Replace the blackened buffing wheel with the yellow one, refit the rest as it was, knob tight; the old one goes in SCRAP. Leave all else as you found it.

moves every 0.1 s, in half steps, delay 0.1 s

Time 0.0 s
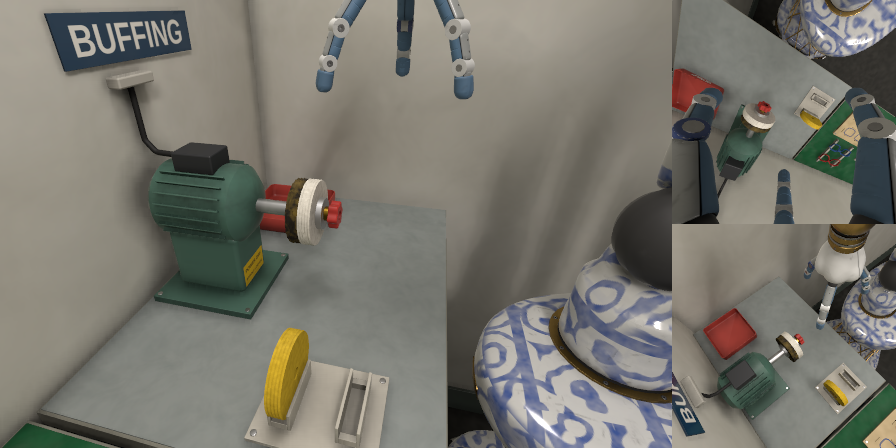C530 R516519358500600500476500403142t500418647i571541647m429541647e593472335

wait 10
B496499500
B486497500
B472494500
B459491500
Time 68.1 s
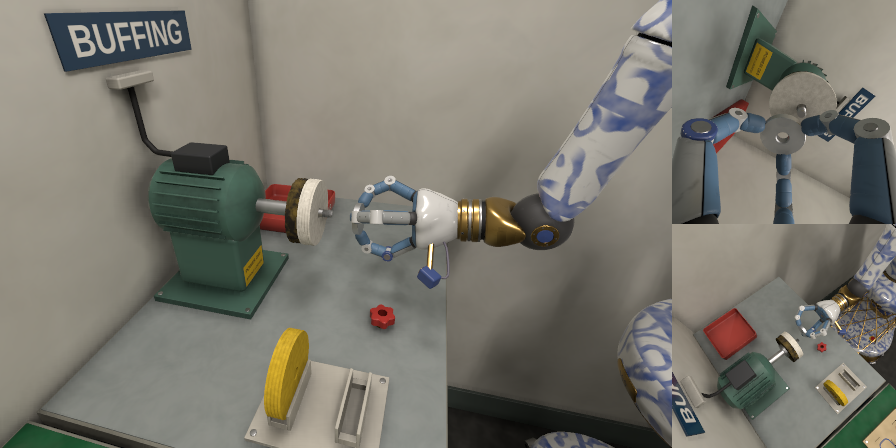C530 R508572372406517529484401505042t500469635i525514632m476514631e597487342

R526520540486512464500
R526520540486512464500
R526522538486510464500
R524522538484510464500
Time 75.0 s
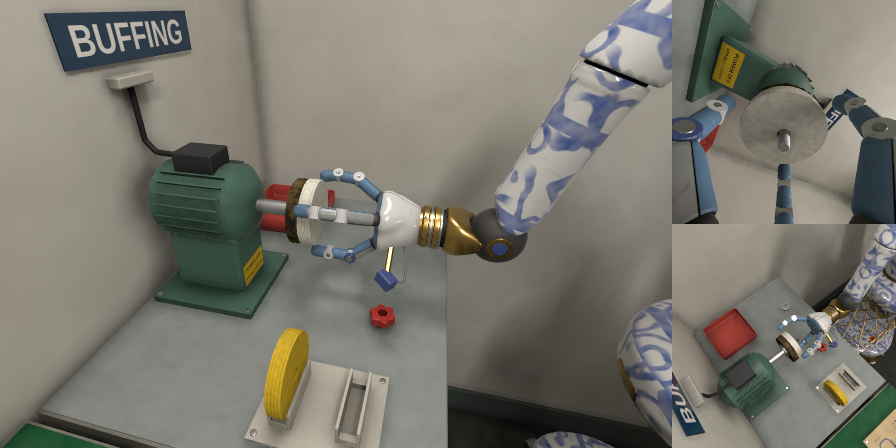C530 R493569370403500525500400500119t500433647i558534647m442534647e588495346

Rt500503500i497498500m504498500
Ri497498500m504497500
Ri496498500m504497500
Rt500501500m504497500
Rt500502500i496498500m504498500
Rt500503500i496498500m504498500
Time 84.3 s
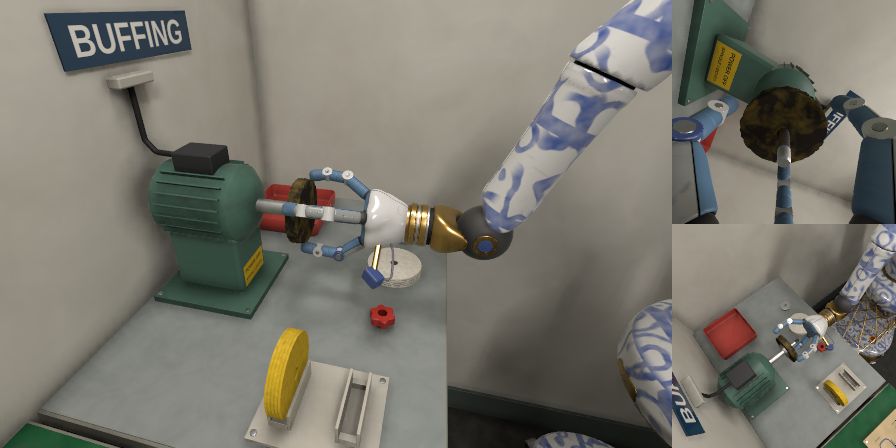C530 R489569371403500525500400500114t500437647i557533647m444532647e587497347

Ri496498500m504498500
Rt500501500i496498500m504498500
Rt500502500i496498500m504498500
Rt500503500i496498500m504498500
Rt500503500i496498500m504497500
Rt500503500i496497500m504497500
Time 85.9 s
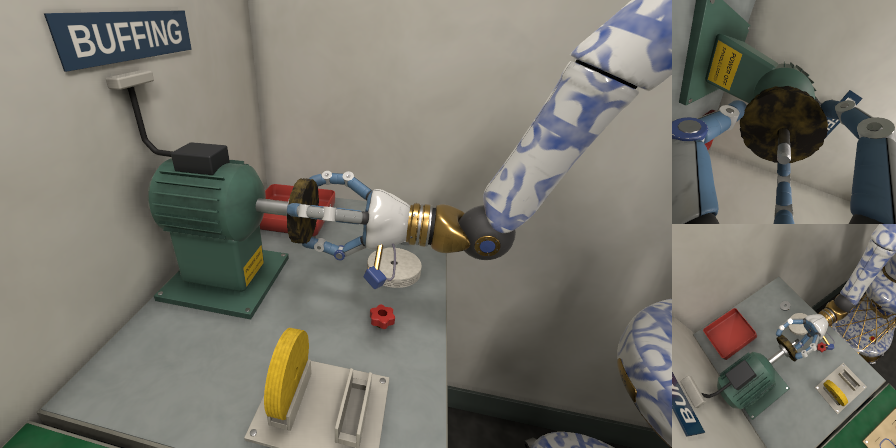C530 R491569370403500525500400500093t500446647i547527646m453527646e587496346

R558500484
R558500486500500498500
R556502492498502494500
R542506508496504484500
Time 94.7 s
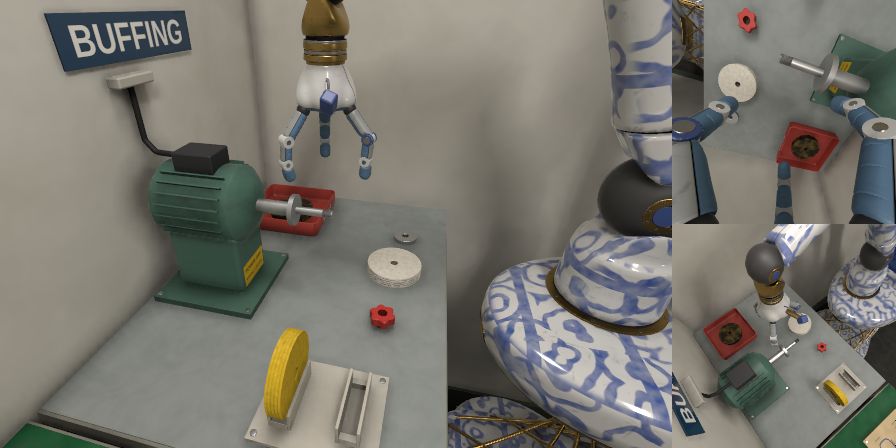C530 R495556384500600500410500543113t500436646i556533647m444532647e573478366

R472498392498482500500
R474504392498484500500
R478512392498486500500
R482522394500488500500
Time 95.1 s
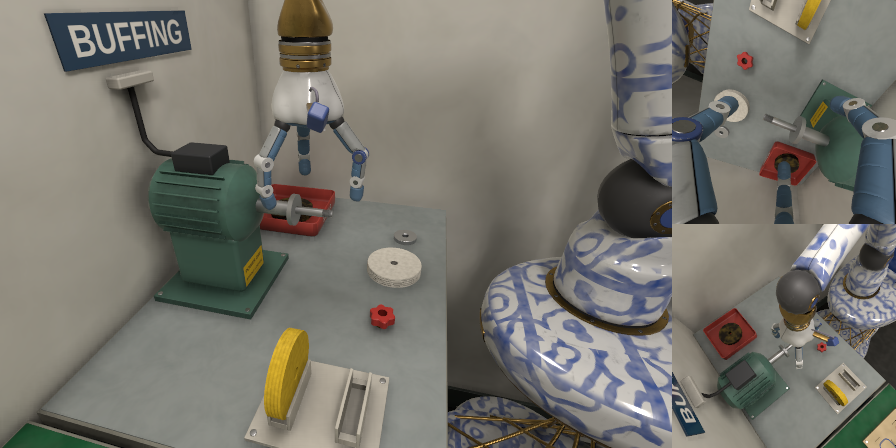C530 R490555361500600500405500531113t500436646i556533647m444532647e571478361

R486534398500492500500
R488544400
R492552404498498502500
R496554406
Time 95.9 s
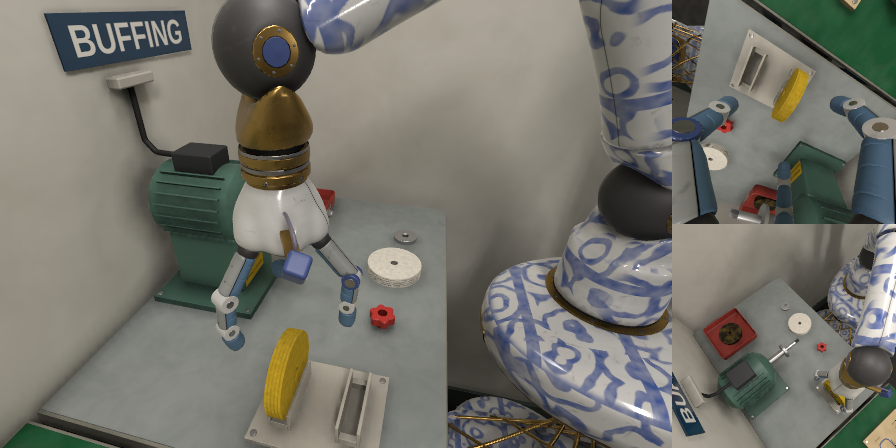C530 R487572322500600500403500525113t500436646i556533647m444532647e559484350

hold
hold
hold
R500514498t500507500i495497500m504497500
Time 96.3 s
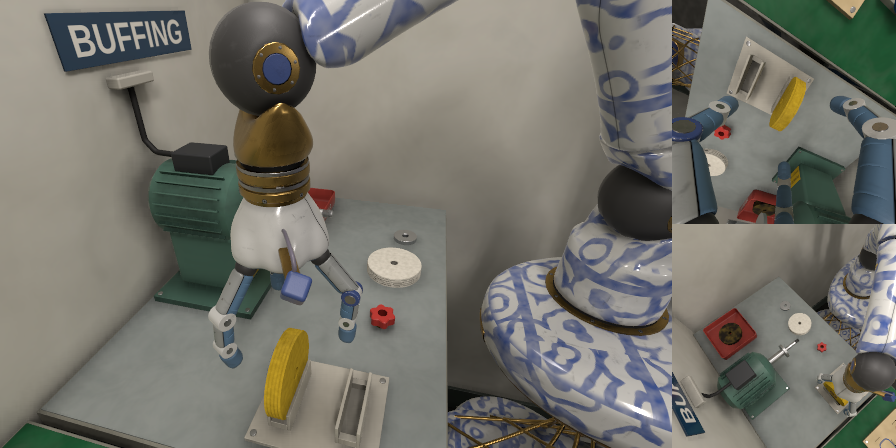C530 R487573320500600500403500525113t500436646i556533647m444532647e559485349

R498528494t500512500i490494500m509495500
R498536494i490494500m510494500
R500536496t500502500i496497500m504498500
R500536498t500511500i483490499m517490499
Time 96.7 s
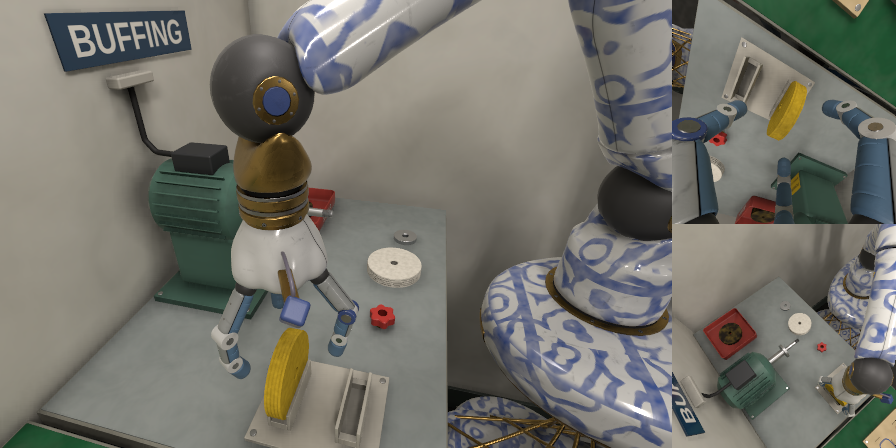C530 R486579319500600500403500525093t500446646i547527647m452528647e557486348

R500536500t500496500i498499500m502499500
R500536500t500499500
R502534500t500497500
R500522500
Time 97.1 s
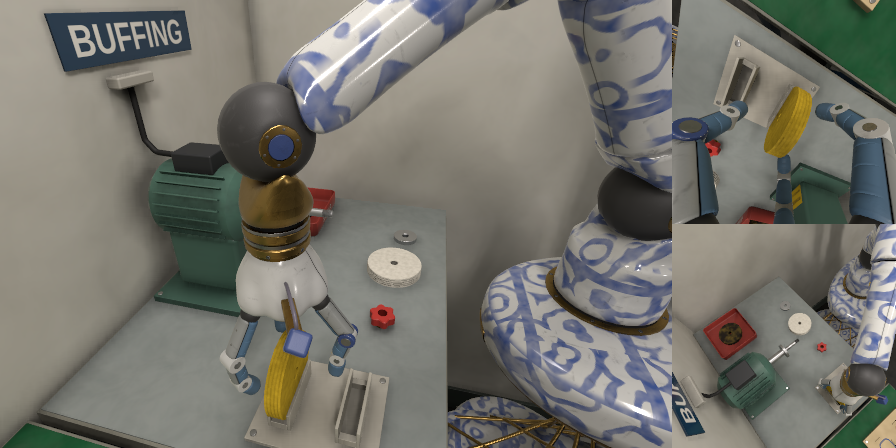C530 R486587319500600500403500525087t500446647i543525647m456525647e554488348

hold
hold
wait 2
Rt500512500i491495500m509495500
Rt500520502i485491500m515491500
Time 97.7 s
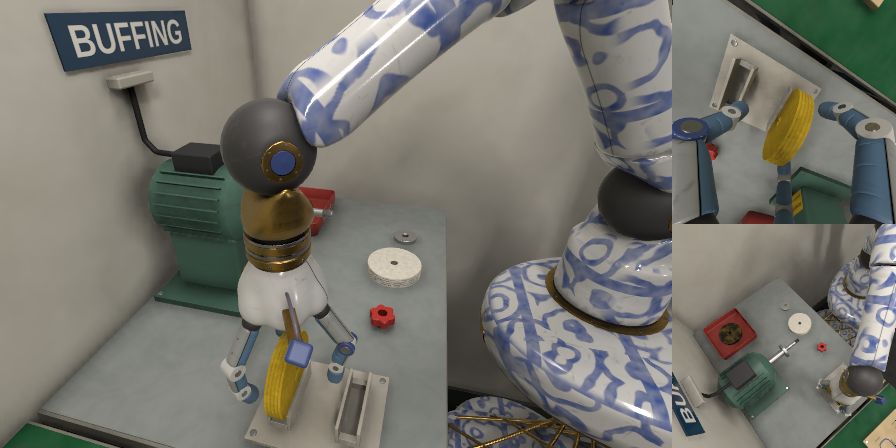C530 R486589319500600500403500525088t500447647i545526647m455526647e553489348

Rt500519502m515491500
Rt500526496
Rt500527492
Rt500526491
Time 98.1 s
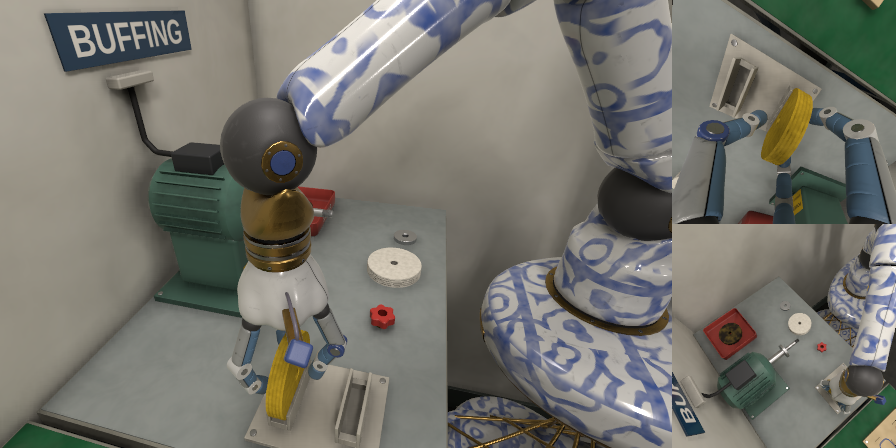C530 R486589319499600500403500525048t500475647i531518647m469518647e553489348

Rt500522491
Rt500519492i499499500
Rt500518493i498496500m502495499
Rt500517494i498491499m502490498
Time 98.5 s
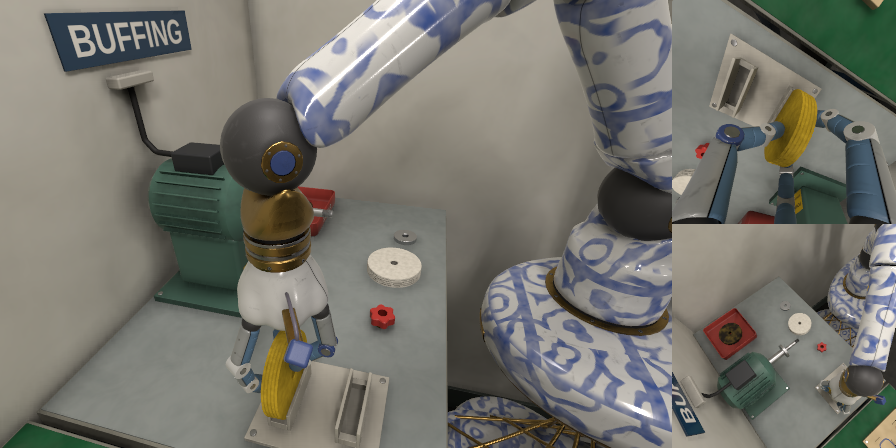C530 R486589319499600500403500525038t500493641i530522647m470522647e553489348

Rt500518493i497485498m503484497
Rt500519490i496480496m504480495
R498496502i494479495m506479495
R498476502
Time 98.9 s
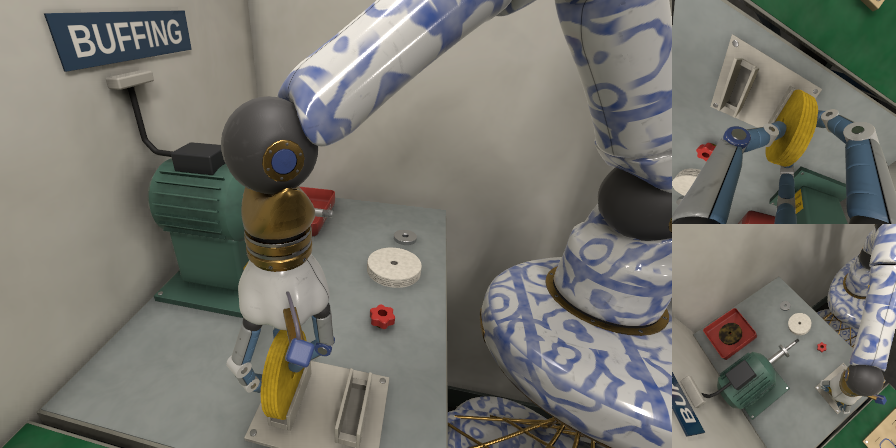C530 R487589319500600500403500525038t500495644i530522647m470523647e553488348

R498450502
R500434502
R502432506
R516438526
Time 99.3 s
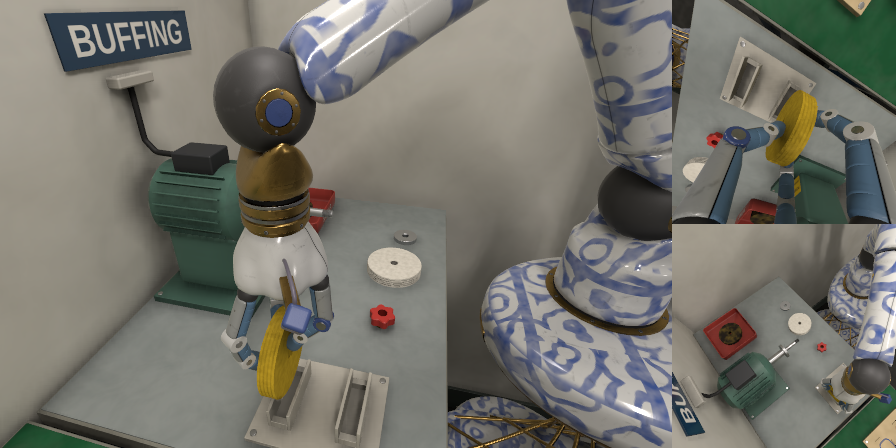C530 R487578319499600500403500525037t500494645i530521647m470522647e556486348

R530444552
R540458576
R546468588500500498500
R550474592
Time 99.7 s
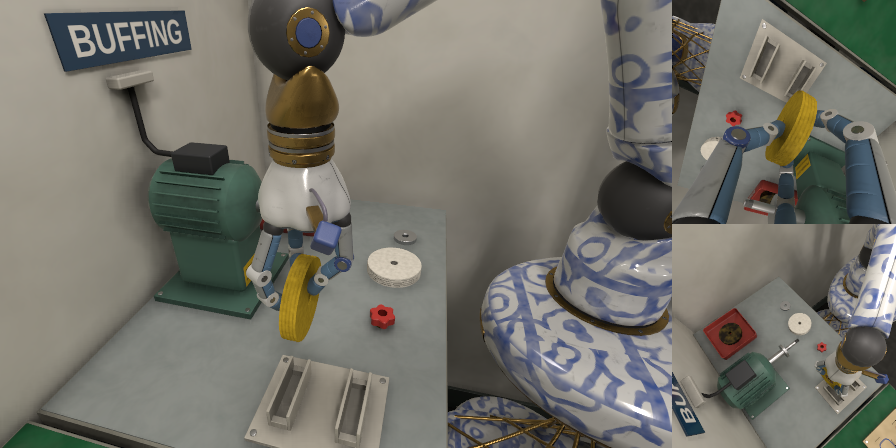C530 R493568331499600499403499525037t500494645i530521647m470522647e566480353

R550476590
R546478582
R538482570
R524490542
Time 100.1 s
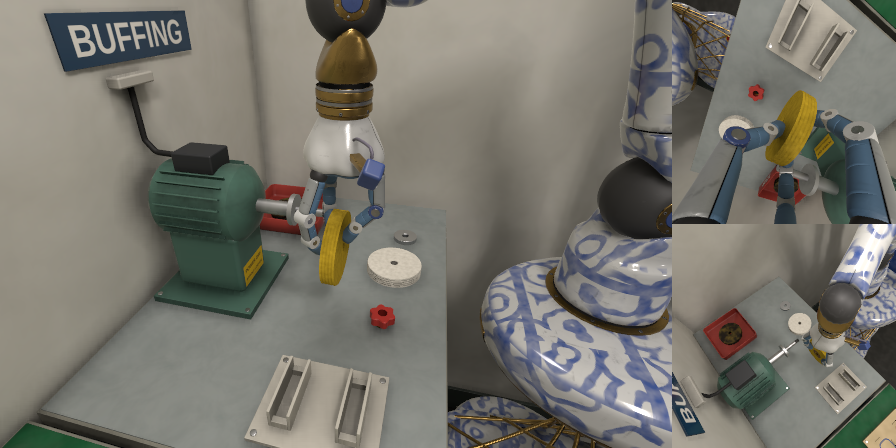C530 R503563349499600499403499525037t500494645i530521647m470522647e579475357

R508496516
hold
hold
hold
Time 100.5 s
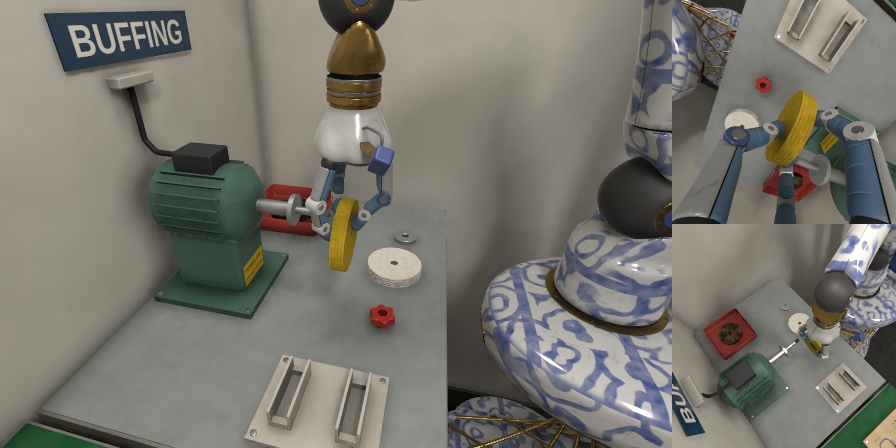C530 R504562353500600500403500525037t500494645i530521647m470522647e582474358

hold
hold
R506498522500500498500
R512498546500500496500
R512498558498500496500
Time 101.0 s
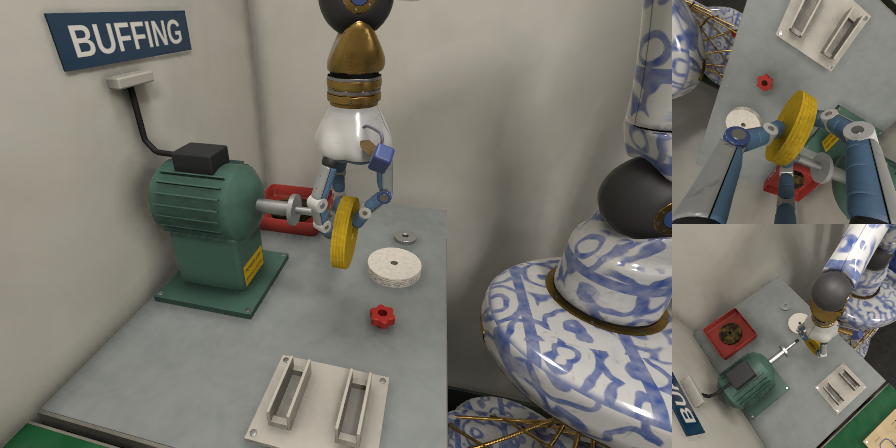C530 R505562356501600500403501525037t500494645i530521647m470522647e582474358

R508498554498500496500
R490498540
R474500524
R470500512
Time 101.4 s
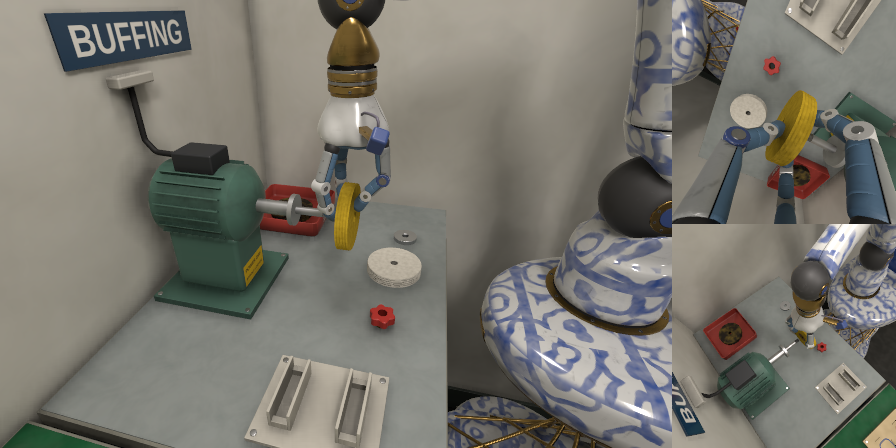C530 R505562366503600499403503525037t500494645i530521647m470522647e581475360

R478500508
R488498504
hold
hold
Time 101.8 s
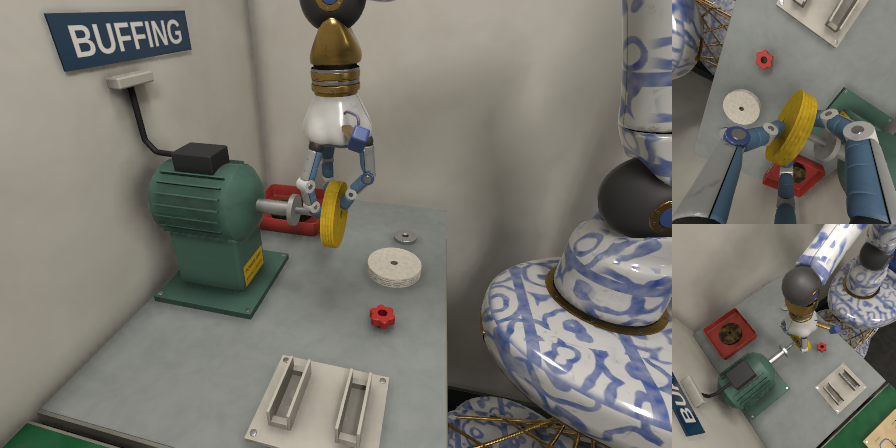C530 R501562367503600499403503525037t500494645i530521647m470522647e577476361

hold
R480500506
R460500510
R450500514
R454500512
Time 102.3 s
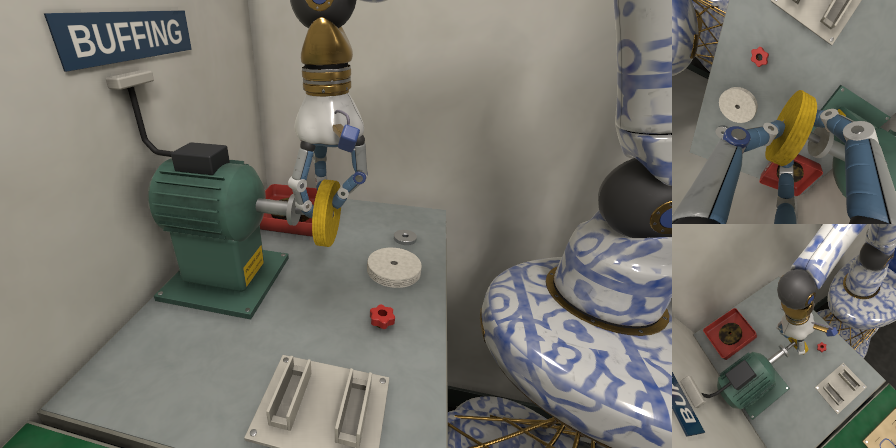C530 R497562368503600499403503525037t500493645i530521647m470522647e573477362

R462500510
R472500508
R486498504
hold
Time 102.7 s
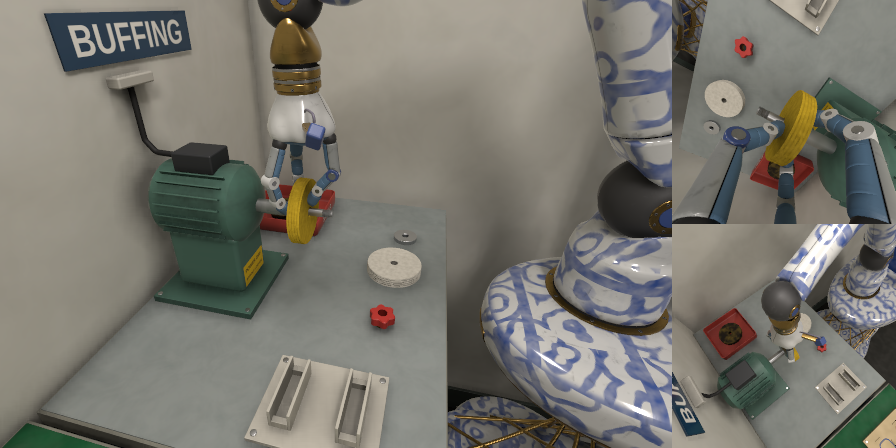C530 R488562370503600499403503525037t500493645i530521647m470521647e566481364

R498500502
hold
R498500500500500500500t500516491i499497500m500497500
R500500500t500506497i500499500m500499500
Rt500499500i501500500m499500500
Rt500498501i501499500m499499500
Rt500498501i502499500m498499500
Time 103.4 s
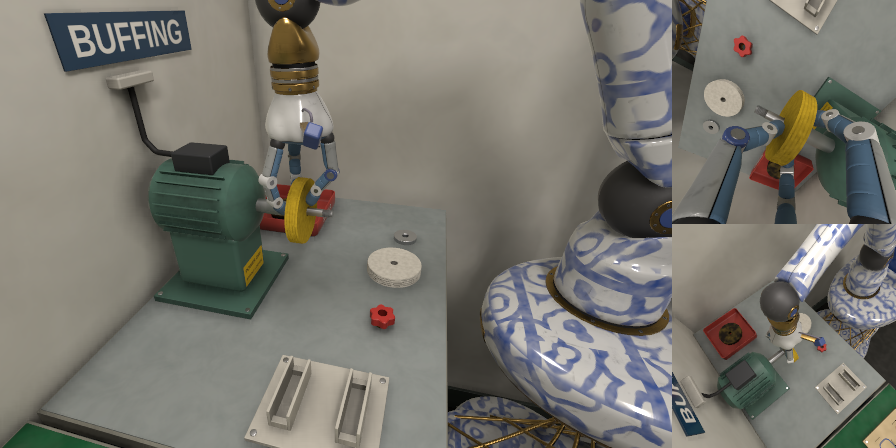C530 R488562370503600499403503525040t500492646i530522647m470523647e565481364

Rt500498501i503500500m497500500
Rt500483503i509503500m491503500
R502498500t500462502i518507499m482506499
R502494500t500459501i520509499m479509499
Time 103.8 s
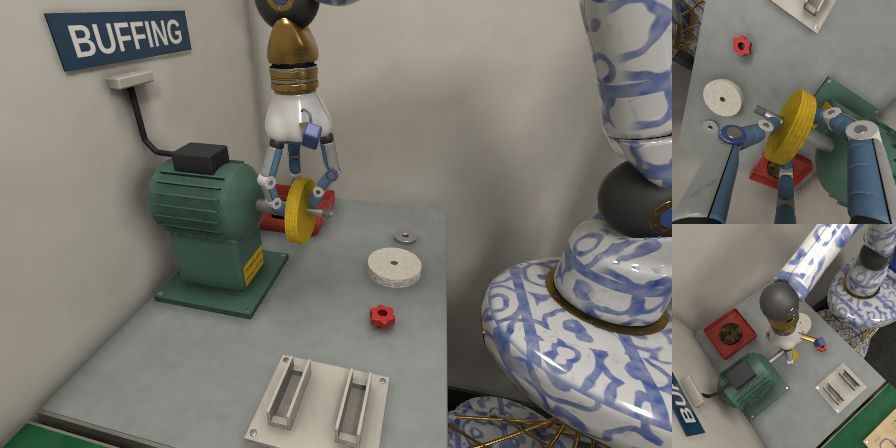C530 R488562370503600499403503525053t500482648i535523648m465524647e565481364

R500470500t500461498i520509499m480509499
R498444500t500476498
R498430500t500486498
R498434500t500494499
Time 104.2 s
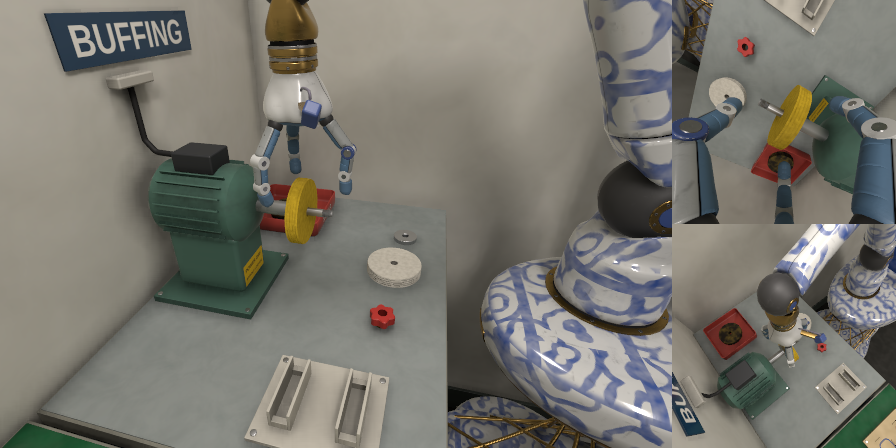C530 R488554370503600499403503525113t500437648i557533647m444533647e566480364

R500460500t500497499
hold
R500498500m499500500
hold
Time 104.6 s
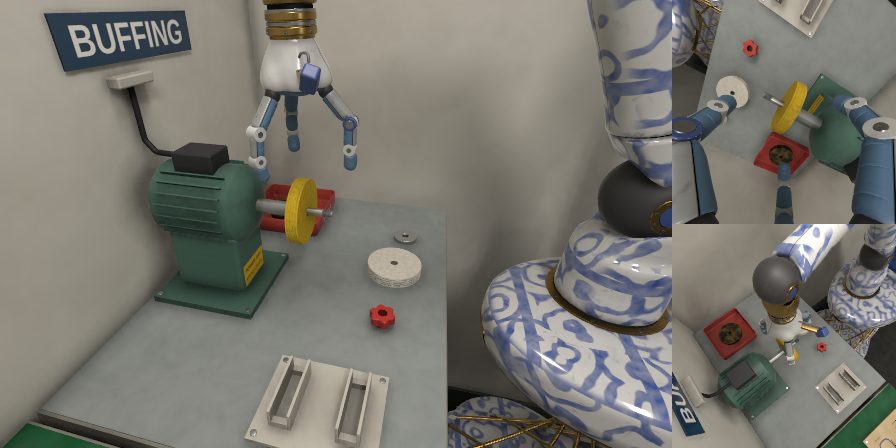C530 R488547370503600499403503525118t500433647i558533647m442534646e567480363

hold
B494502500
B483506500
B471510500
B461513500
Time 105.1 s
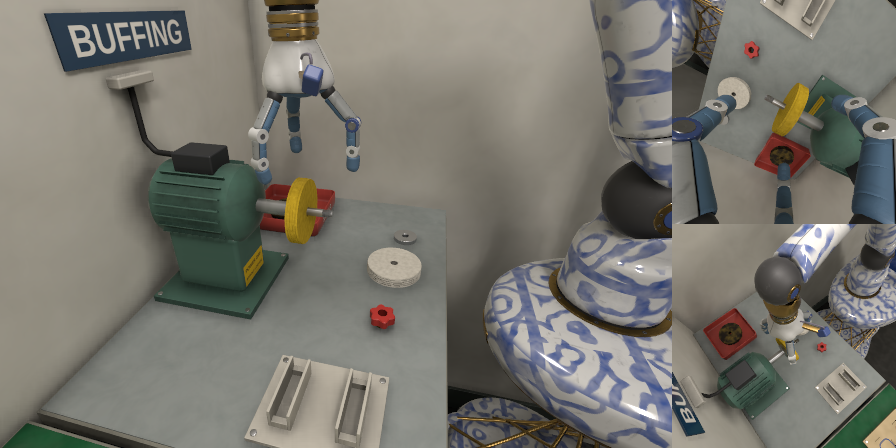C530 R490548369503600499403504525118t500433647i558533647m442533646e569480362

B454516500
B449518500
B447518500
B449517500
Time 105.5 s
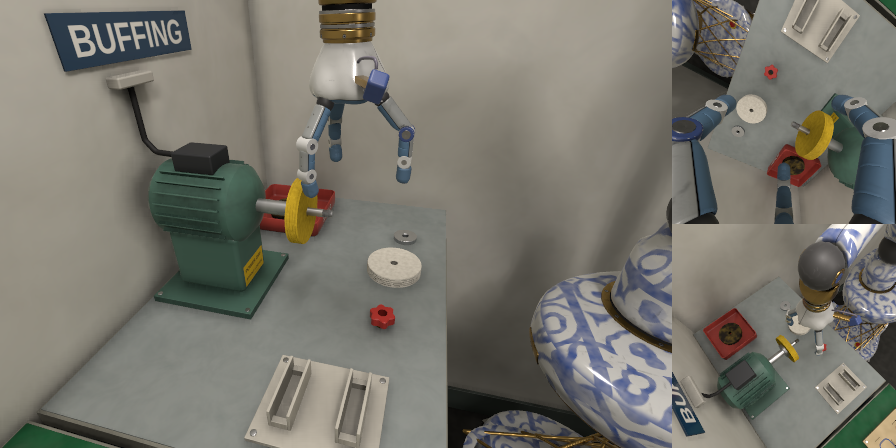C530 R507547358503600499403503525118t500433647i558533647m442533646e586480351

B453516499
B460514499
B469511500
B481507501
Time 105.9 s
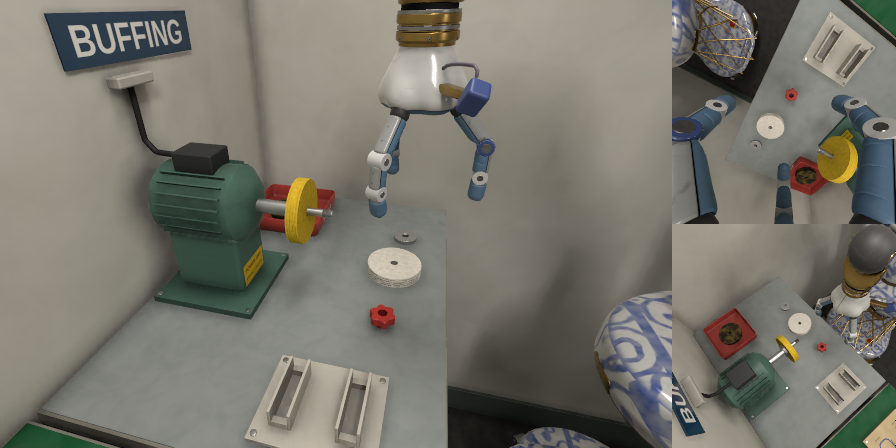C530 R524547346503600499403503525118t500433647i558533647m442533646e603480339

B492503500
hold
hold
hold
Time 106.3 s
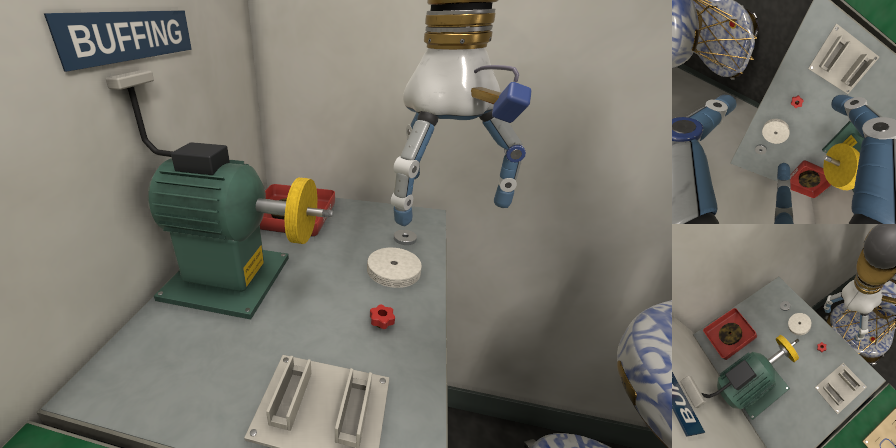C530 R529547343503600499403503525118t500433647i558533647m442533646e608480336

R500504504
R498524526500502500500
R498548550500506502500
R498564564500508502500
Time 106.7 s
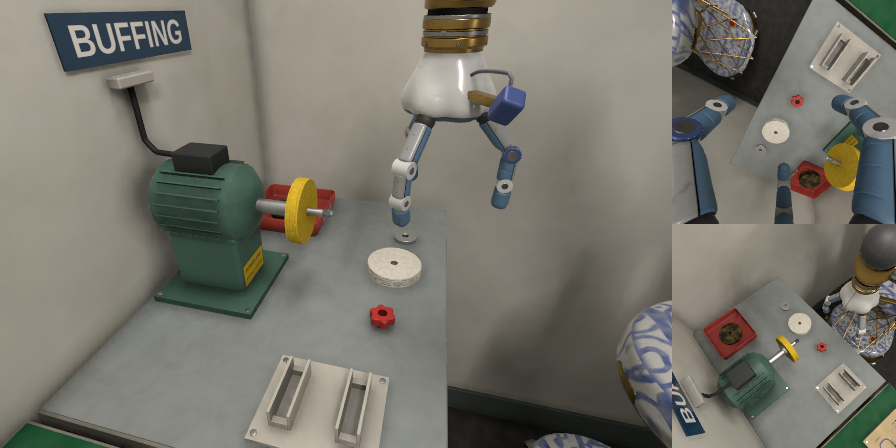C530 R528549345503600499403503525118t500433647i558533647m442533646e607480337

R498568570502508502500
R496570570502508502500
R498570572500508502500
R498572572500508502500
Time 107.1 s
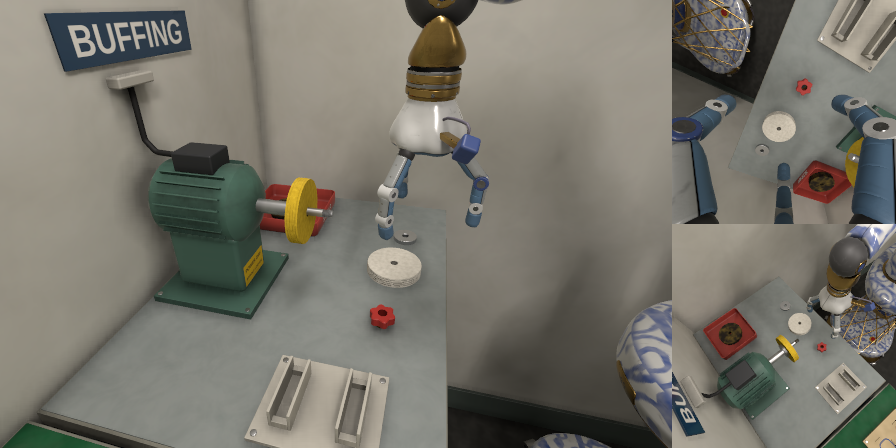C530 R528563359502600499405502531118t500433647i558533647m442533646e604483342

R498572572502508502500
R496570570502508502500
R496568570502508502500
R496564566502508502500
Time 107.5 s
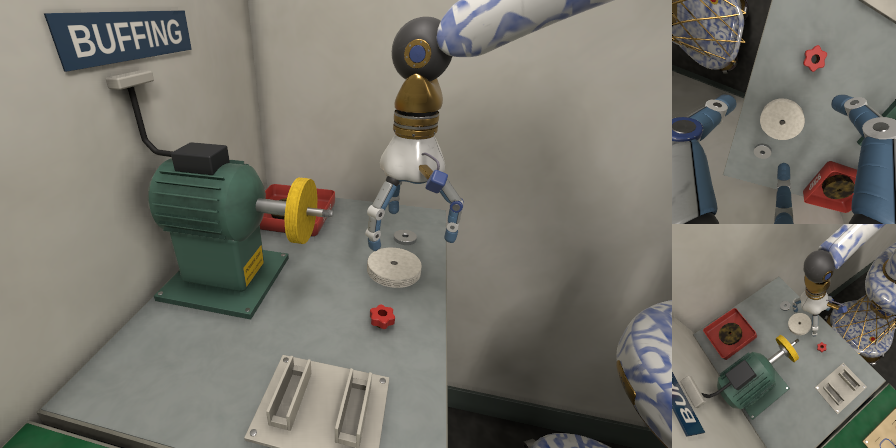C530 R527579374501600499407501537118t500433647i558533647m442533646e598488348

R498556556502506502500
R500534536
R500512514500502502500
hold
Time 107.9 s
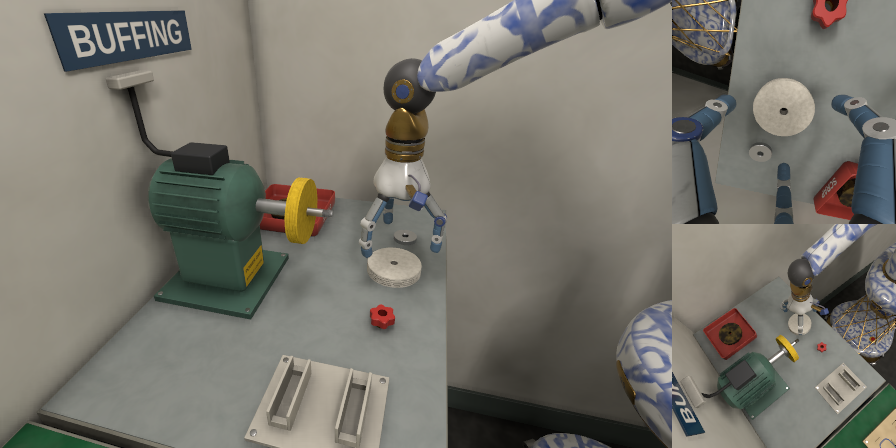C530 R526590386500600500409501541118t500433647i558533647m442533646e593493354

hold
hold
hold
R500520498
R500542498
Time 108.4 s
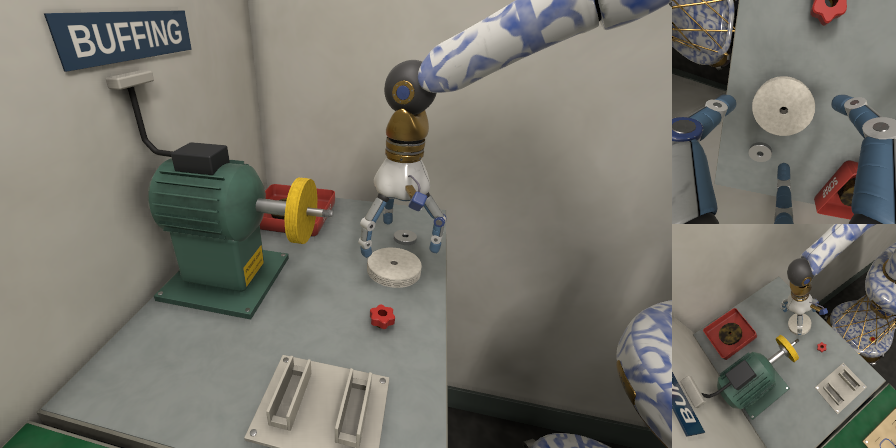C530 R526590386500600499409500541118t500433647i558533647m442533646e593493354

R498550498
R500546500
R502542500
R500536500
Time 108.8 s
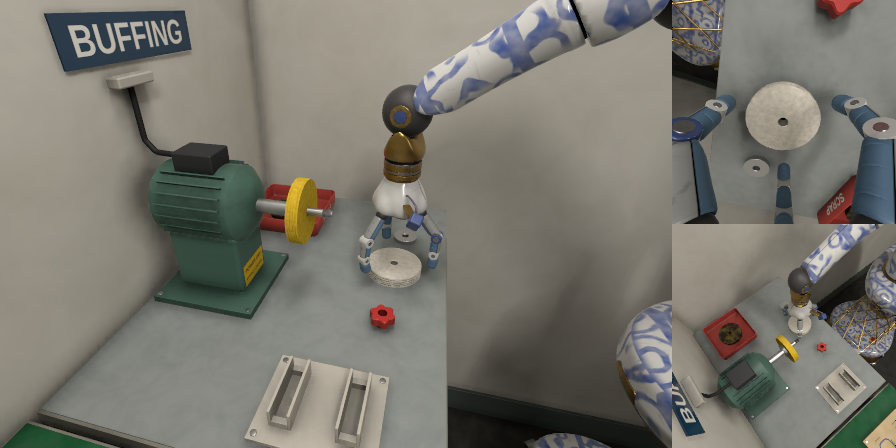C530 R526600386500600499409500541118t500433647i558533647m442533646e590496356

R500522500
hold
hold
hold
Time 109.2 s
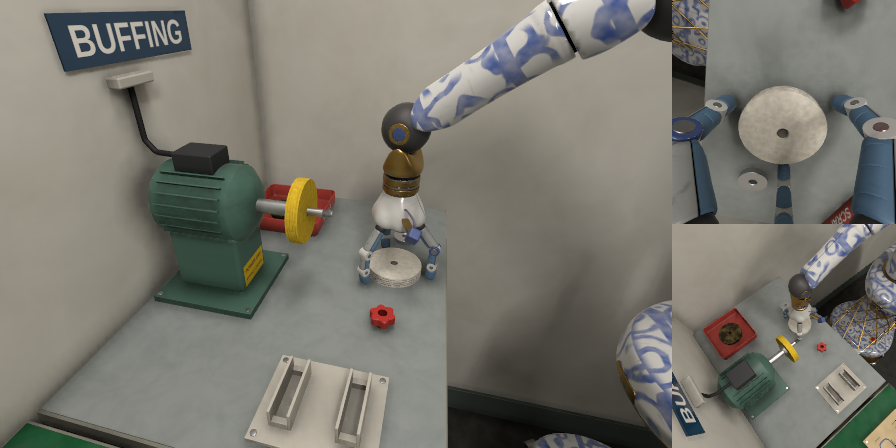C530 R526605386500600499409500541118t500433647i558533647m442533646e588498357

hold
Rt500505500i496498500m505497500
hold
Rt500505500i496497500
Ri495497500m505497500
Rm505497500
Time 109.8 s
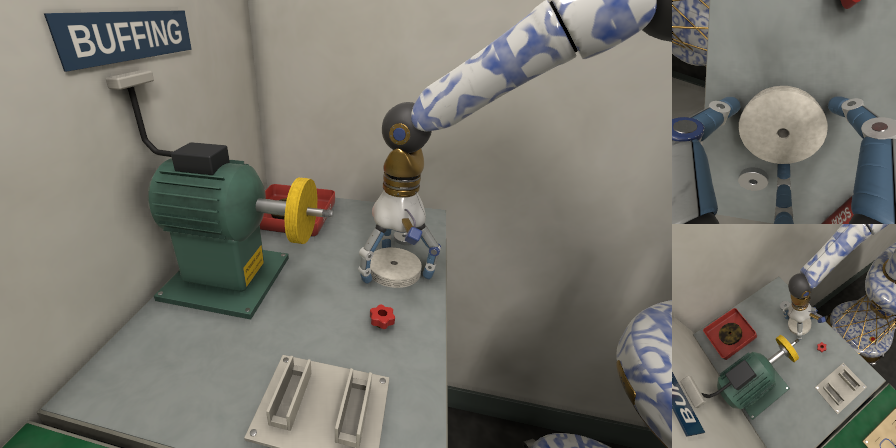C530 R526605386500600499409500541109t500438647i554531647m446531646e588498357

Rt500501500i495498500m505497500
Rt500503500i495498500m505497500
Rt500504500i495497500m505497500
Rt500504500i496497500m505497500
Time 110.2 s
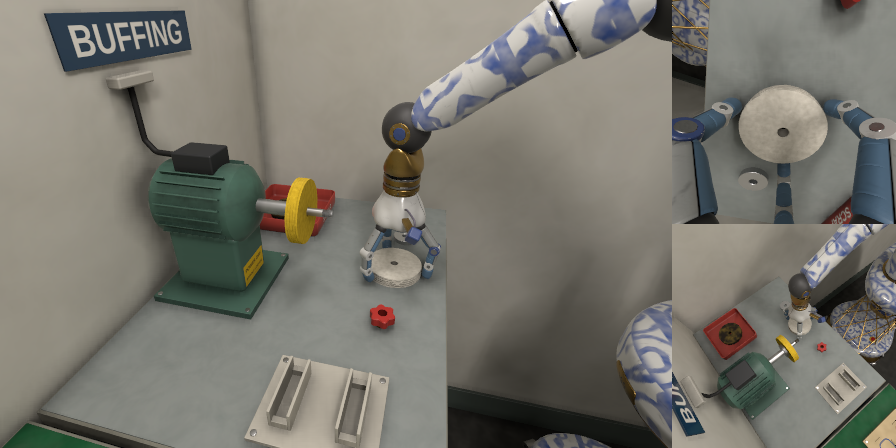C530 R526605386500600499409500541099t500440647i549529646m452528646e588498357

Rt500504500i500499500m500501500
Rt500503500i495497500m505498500
Rt500512500i483491499m517491499
Rt500521498i471484495m528483495
Rt500524497i468483493m531482493
R500486498502498502500
R498462496504498508500
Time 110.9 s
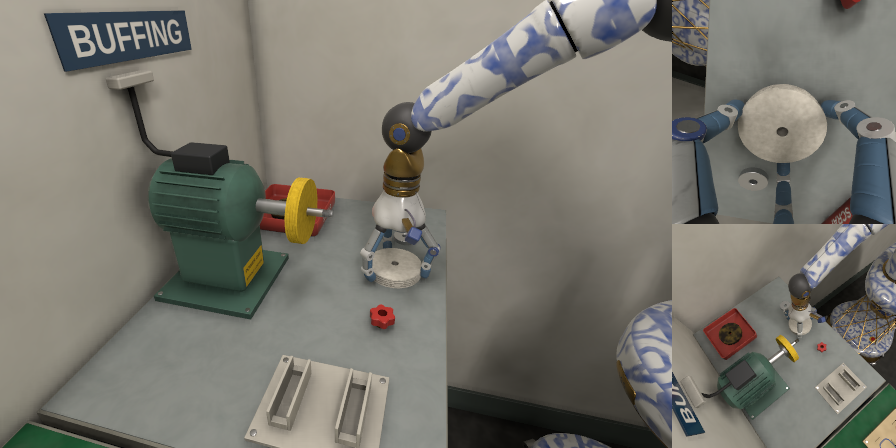C530 R526605386500600499409500541093t500444647i547526647m454526647e588498357

R494448492508498516500m531483493
R492452486512498526500
R490464482514498532500
R488470480514496534500
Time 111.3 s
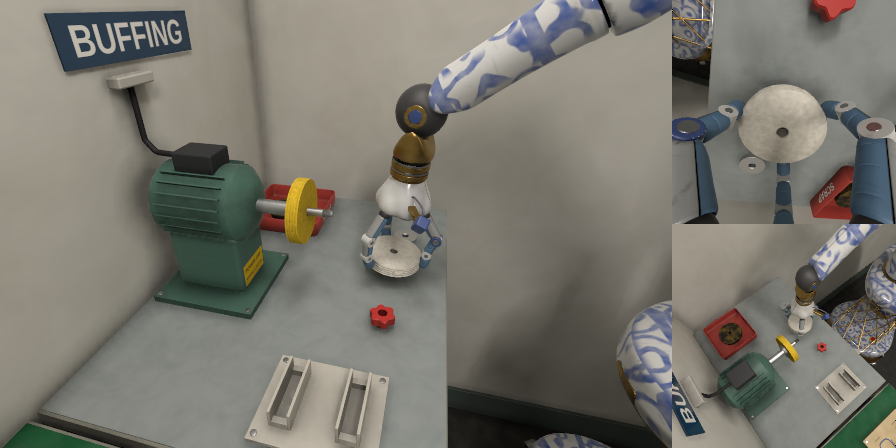C530 R525596385489599505409488540093t500444646i547527646m454526647e595491352

R488474480514496534500
R488476480514496536500
R490476482514496536500
R490476482514496536500
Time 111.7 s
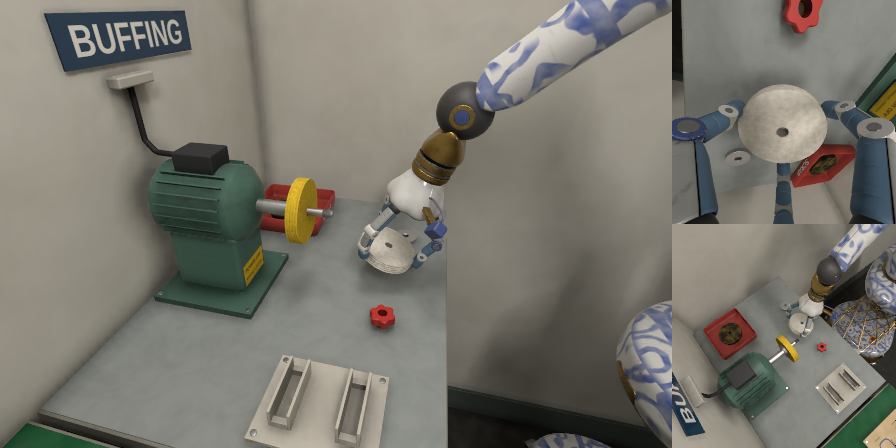C530 R521590381464592514415461535093t500444646i547527646m454526647e604483347

R488476482514496536500
R488478482514496536500
R486478482514496536500
R486478482514496536500
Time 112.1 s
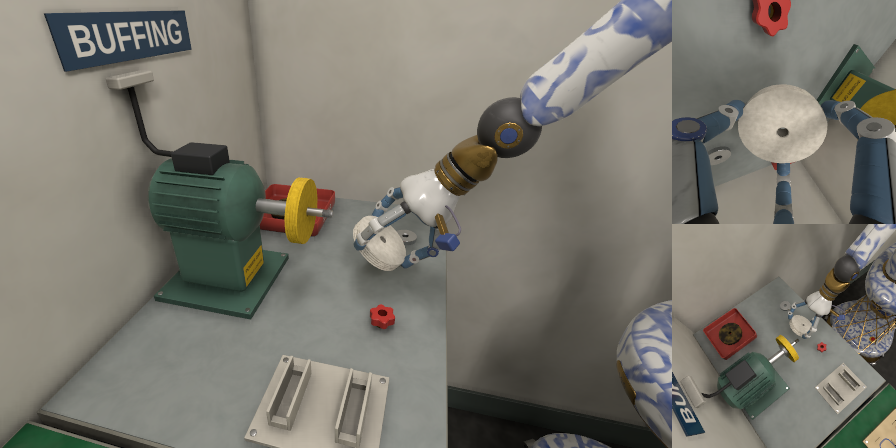C530 R518585377441578522427437527093t500444646i547527646m454526647e610480343

R488478482514496536500
R488478482512496536500m532484493
R486478482512496536500
R486478484512494536500
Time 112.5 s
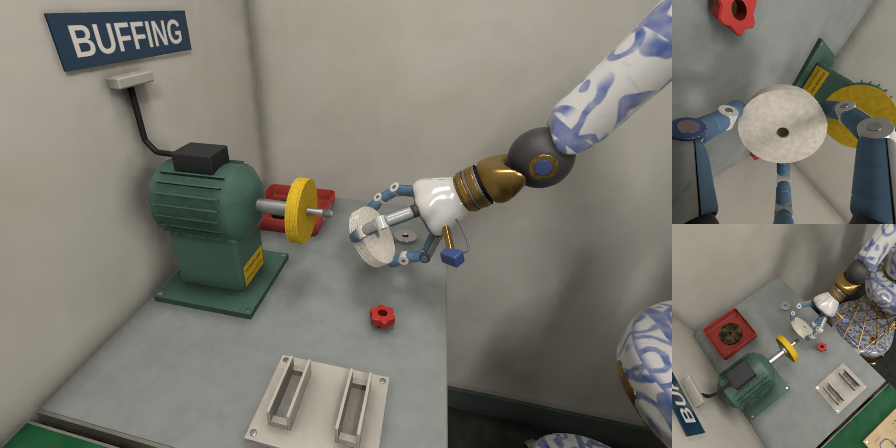C530 R515580374423558526446418519093t500444646i547527646m454526647e611479342

R486478484512494536500
R486480484512496538500
R486480482512496538500
R486478482512494538500
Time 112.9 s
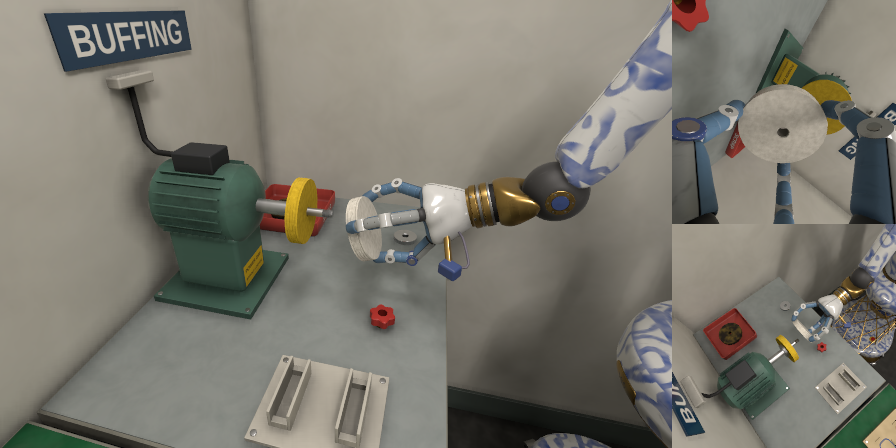C530 R512575370410533528468406510093t500444646i547527646m454526647e605482343

R486478482510494536500
R484480484510494536500
R488486488508496528500e454534504
R494494494504498516500
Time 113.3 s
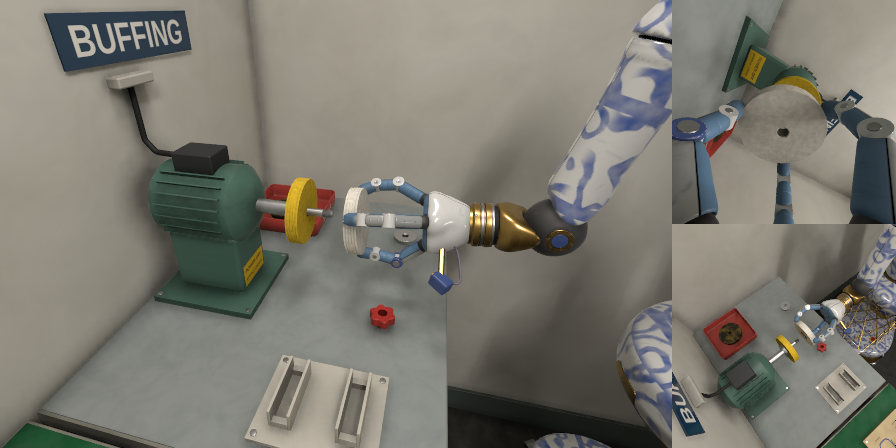C530 R509570366404507526493400502093t500444646i547527646m454526647e596488346

hold
hold
Rt500522498i468484493
R494498504
